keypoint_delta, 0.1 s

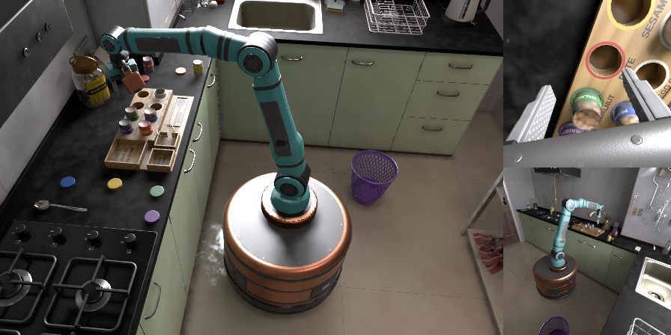R -491 1011 1368, 0 100 -1, 88 0 48, 74. Base. Camera 1953, 1 73 68, 100 -2 0

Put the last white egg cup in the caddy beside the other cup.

R480500580496499511504499493 B500500500
